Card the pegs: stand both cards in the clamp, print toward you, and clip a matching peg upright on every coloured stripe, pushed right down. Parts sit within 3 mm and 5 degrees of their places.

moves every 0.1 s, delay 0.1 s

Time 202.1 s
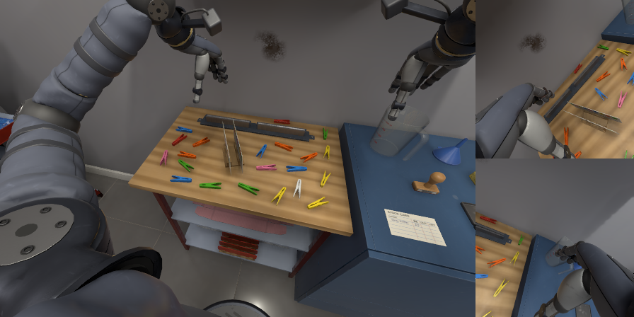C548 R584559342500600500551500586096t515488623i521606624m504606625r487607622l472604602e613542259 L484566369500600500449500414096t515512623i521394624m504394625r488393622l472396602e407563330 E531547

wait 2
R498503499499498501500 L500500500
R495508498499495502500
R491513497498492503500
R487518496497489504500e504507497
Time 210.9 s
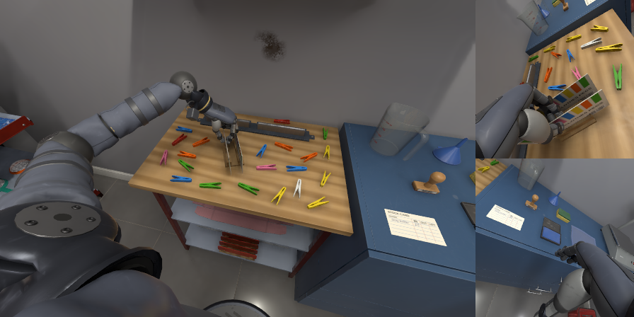C548 R636587237500600500551500586096t515488623i521606624m504606625r487607622l472604602e609589156 L491617377500600500401500484002t515463624i524447626m506445625r490460566l478461560e407581325 E531547

Lt500497500
Lt500496498i499505498m500501499
Lt501492497i498507498m500503498r500500497l501500498
L500498500t501488495i498508497m500504497
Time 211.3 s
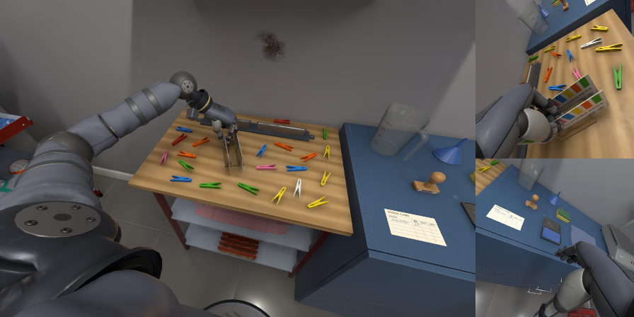C548 R636587237500600500551500586096t515488623i521606624m504606625r487607622l472604602e609589156 L491617377500600500401500484000t515462625i524449626m506448625r490460566l478461560e407581325 E531547

L500494500i498507498r500500497l501500497
L500488500i498507497m500504498r500500497l501500497
L500483500i498508497r500500497
L500480500i499506497r500500497l500500498e500491503
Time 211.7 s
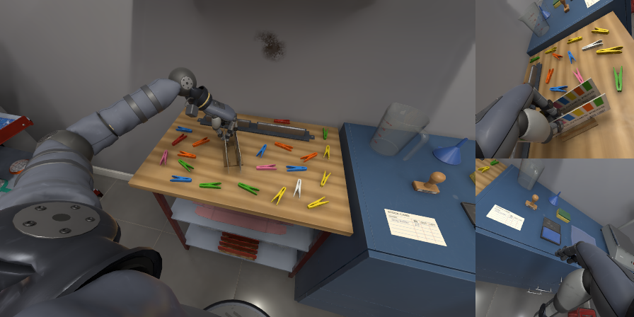C548 R636587237500600500551500586096t515488623i521606624m504606625r487607622l472604602e609589156 L491613377500600500401500484000t515462624i523451625m507448624r490460562l479461556e407580326 E531547

L500477499t502488496i499504499r500500497l500500498
L500472499
L502466500i499502499m499505497r500499497l500499498
L506453502
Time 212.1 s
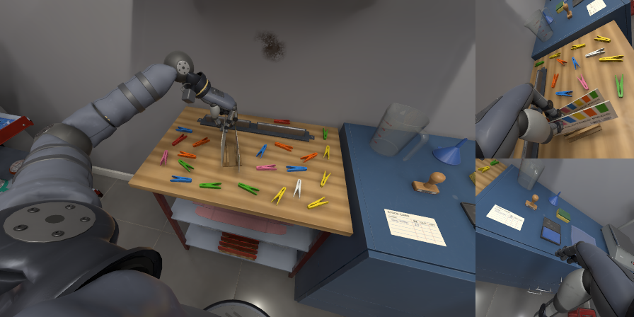C548 R636587237500600500551500586096t515488623i521606624m504606625r487607622l472604602e609589156 L491602377500600500401500484000t514462624i524452625m507448625r490460559l479461554e408577327 E531547

L513444505
L530452512t503487496m499505498r499499499l500499498
L546468520500498500500
L551485526500487500500
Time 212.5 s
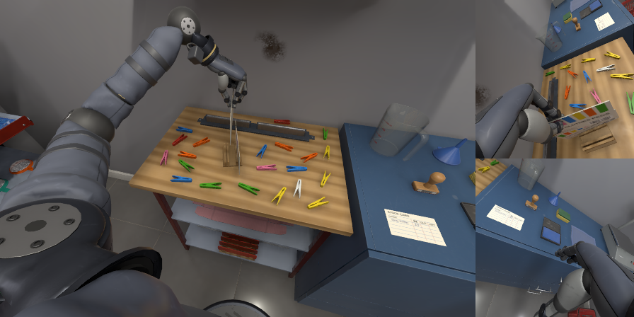C548 R636587237500600500551500586096t515488623i521606624m504606625r487607622l472604602e609589156 L500582381500600500401500483000t514462624i523452625m506448625r490459557l478459552e420572335 E531547

L547497527500475500500r500498499
L539504524501466500500
L533507522501460500500
L532512524501459500500
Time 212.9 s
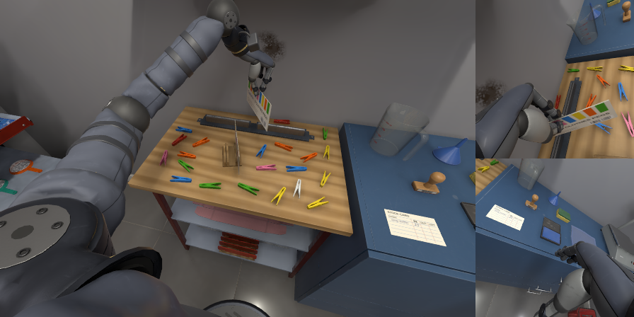C548 R636587237500600500551500586096t515488623i521606624m504606625r487607622l472604602e609589156 L519580391499600499416499446000t514462624i523452625m506448625r490457556l478459551e438570342 E531547

L534517526501459500500
L538526529501462500500e547498502
L540533531501467500500
L535537529501477500500
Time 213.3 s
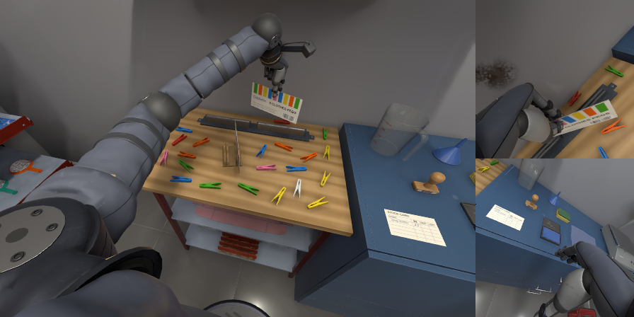C548 R636587237500600500551500586096t515488623i521606624m504606625r487607622l472604602e608589156 L535589403500600499459499409000t514462624i523452625m506448625r490457556l478459551e456569344 E531547

L527538524501487500500
L516532516501494500500
L507524508
L501514503
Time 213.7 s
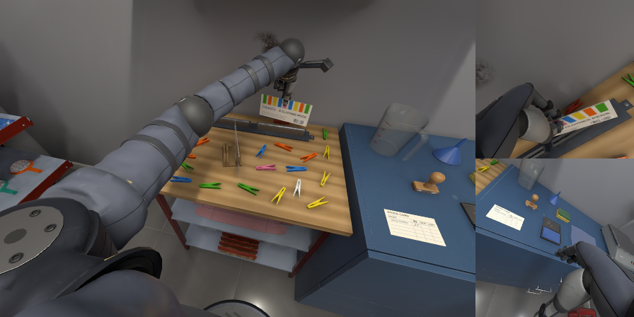C548 R636588237500600500551500586096t515488623i521606624m504606625r487607622l472604602e608589156 L545602412499600499476499403000t514462624i523452625m506448625r490457556l478459551e475569341 E531547

L500505501
L500500500501500499500
L500500500
hold
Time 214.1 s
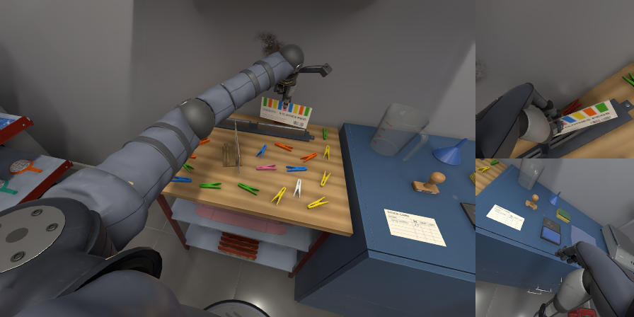C548 R636588237500600500551500586096t515488623i521606624m504606625r487607622l472604602e608589156 L546605412500600500476500403000t514462624i523452625m506448625r490457556l478459551e476571341 E531547

hold
hold
L499502500502495501500t504487496i500502500m500506497
L499505500503489503500
L500506500503487503500
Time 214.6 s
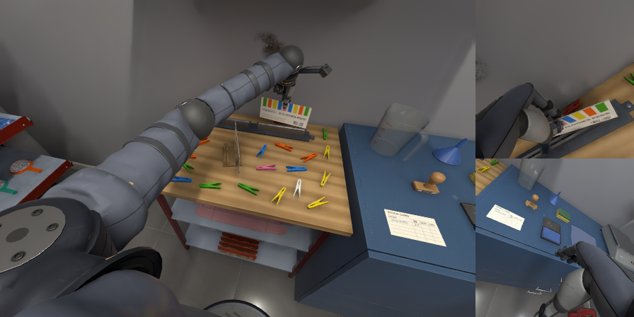C548 R636587237500600500551500586096t515488623i521606624m504606625r487607622l472604602e608589156 L546605413500600501479501402000t515462624i524451625m506448625r490457556l478459551e476571341 E531547

L500505501503488502500i498506498
L500505500502493502500
L500506500501498501500
L499508500
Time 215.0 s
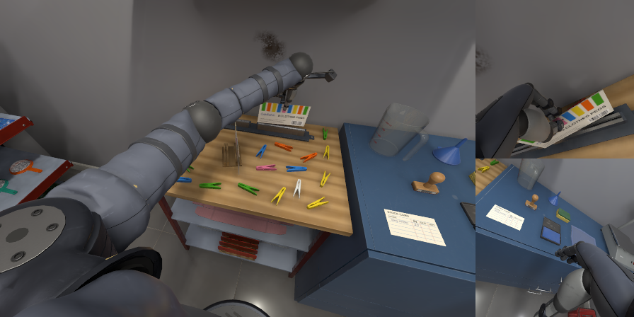C548 R636588237500600500551500586096t515488623i521606624m504606625r487607622l472604602e608589156 L545608413496600505495504400000t516460624i525449626m507448625r490457556l478459551e480571340 E531547

L499510500
L503507499
L506504499
L504504499499500498500
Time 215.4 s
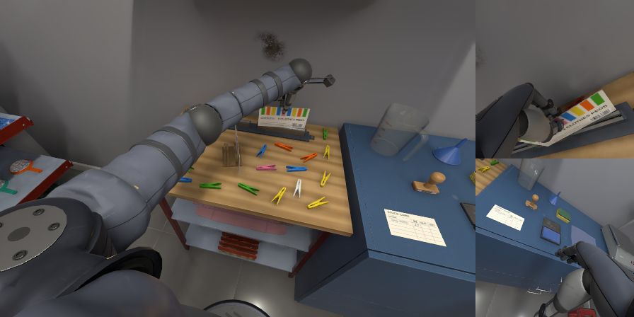C548 R636587237500600500551500586096t515488623i521606624m504606625r487607622l472604602e609589156 L546611413496600505495505400000t516461624i525449626m507448625r490457556l478459551e481573339 E531547

L498506500499500496500
L494511501499500497500
L494515502
L495517502
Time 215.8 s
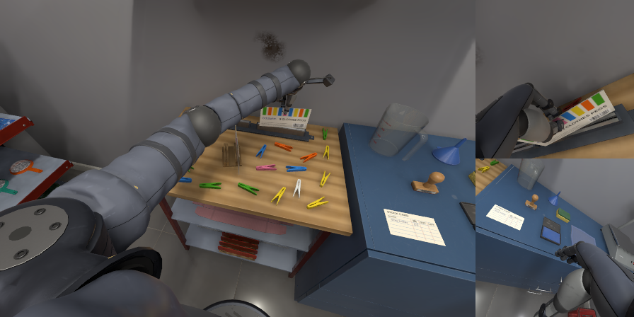C548 R636588237500600500551500586096t515488623i521606624m504606625r487607622l472604602e608590156 L546612413500600505495505400000t517461624i525449626m507448625r490457556l478459551e479574340 E531547

L497516501
hold
hold
hold
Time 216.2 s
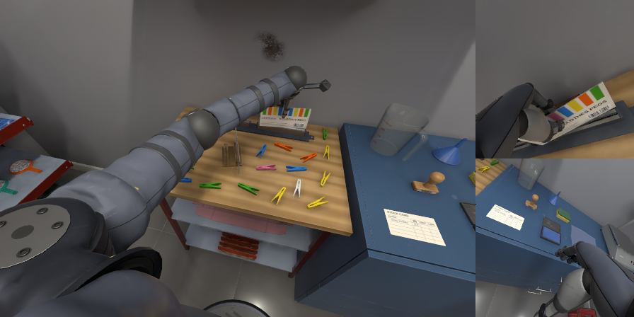C548 R636588237500600500551500586096t515488623i521606624m504606625r487607622l472604602e608590156 L546616413500600504495504400000t517461624i525449626m507448625r490457556l478459551e479576339 E531547

L499496500t500488496
L499486500500500500500e498491504
L500480501
L500480500500500500500
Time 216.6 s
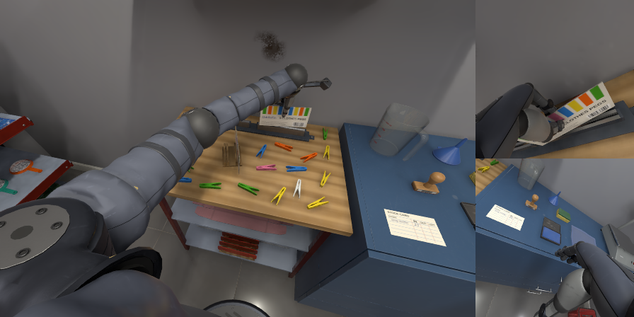C548 R636587237500600500551500586096t515488623i521606624m504606625r487607622l472604602e608589156 L545613413500600504495504400000t517461624i525449626m507448625r490457556l478459551e478575339 E531547

L499482500
L499484500
L500491500
L500497500
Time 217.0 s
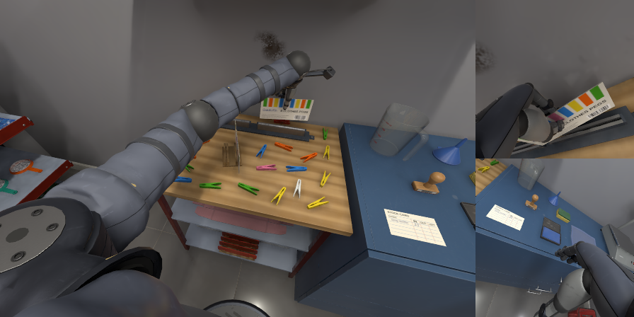C548 R636587237500600500551500586096t515488623i521606624m504606625r487607622l472604602e608589156 L545605413500600504495504400000t517461624i525449626m507448625r490457556l478459551e478571340 E531547

hold
hold
L498507500501505501500
L497515500503509502500
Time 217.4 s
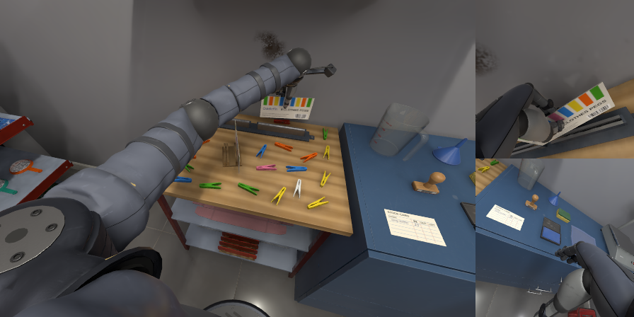C548 R636587237500600500551500586096t515488623i521606624m504606625r487607622l472604602e608589156 L545605413500600504494504400000t517461624i525449626m507448625r490457556l478459551e478570340 E531547

L495519500504511502500t499488495m499504498
L496517499503510501500
L497510499502506501500
hold
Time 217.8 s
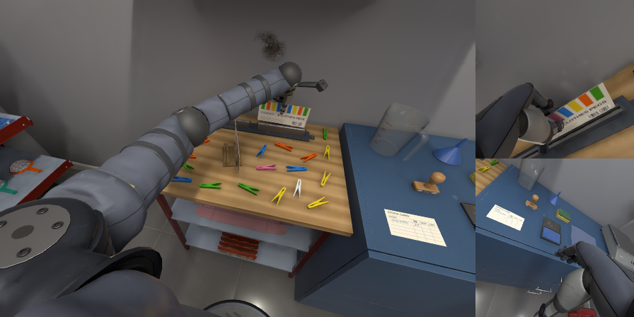C548 R636587237500600500551500586096t515488623i521606624m504606625r487607622l472604602e609589156 L544612413498600509479509403000t516461624i525449626m506448625r490457556l478459551e472576341 E531547

hold
L501501500
L501502501501499500500
L500506500
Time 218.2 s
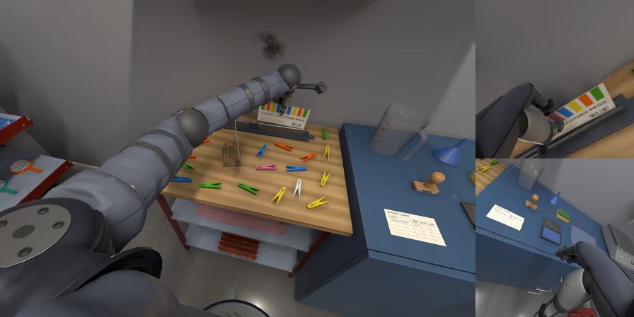C548 R636587237500600500551500586096t515488623i521606624m504606625r487607622l472604602e608589156 L544613413498599510479509403000t516461624i525450626m506448625r490457556l478459551e472576341 E531547

L500509499500499500500
L503507499
L506503499
L503502499500500498500
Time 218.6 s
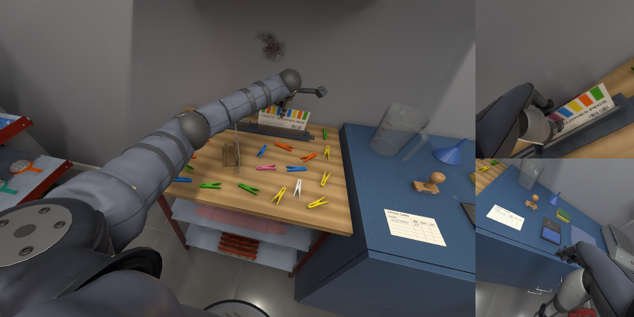C548 R636587237500600500551500586096t515488623i521606624m504606625r487607622l472604602e609589156 L545616413497599510480510403000t516461624i525450626m506448625r490457556l478459551e473578340 E531547

L499504500499500496500
L496508501499500496500
L495511501
L497512501
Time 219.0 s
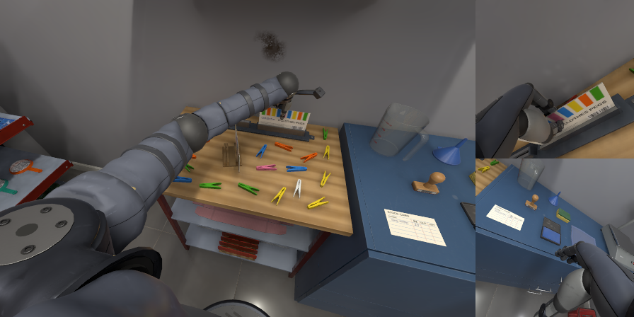C548 R636587237500600500551500586096t515488623i521606624m504606625r487607622l472604602e609589156 L545618413502600509480510402000t516461624i525450626m506448625r490457556l478459551e471579340 E531547

L500509500
L500506500
L499502500
hold
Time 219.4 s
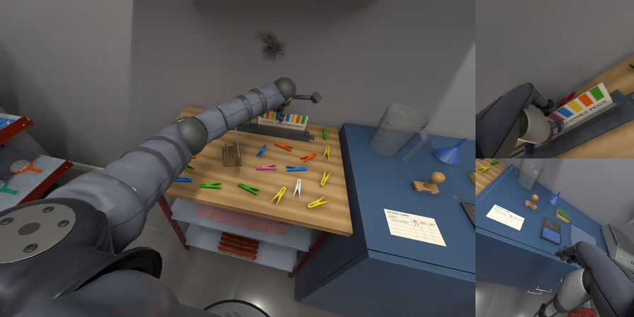C548 R636587237500600500551500586096t515488623i521606624m504606625r487607622l472604602e608589156 L544622413502600509480510402000t516461624i525450626m506448625r490457556l478459551e471581339 E531547

hold
Lt499491497i498504498m500503498
L499499500t500497499i499501499m500501499
Lt500501500i500499500m500499500
L499495500t500502500i501497501m500497501
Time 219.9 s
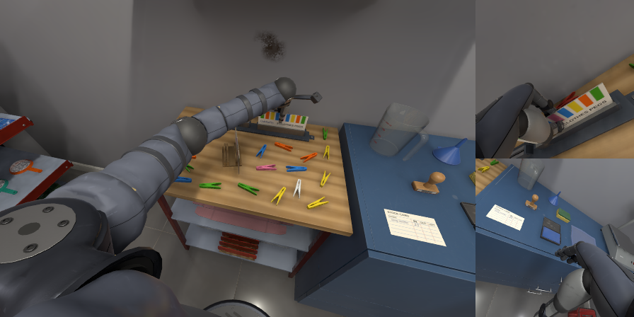C548 R636587237500600500551500586096t515488623i521606624m504606625r487607622l472604602e608589156 L544622413502600509480510402000t516462624i524450626m506448624r490457556l478459551e470581339 E531547

L500475500t500502500i501493502m500496501e499486505
L498455499500502500500t500503499i501492501m500495500
L489457491499508500500t499511500i500484500m500488500r500502504l500500503
L479472481498517501500t499509500i500487499m500489500r500501504l500501503
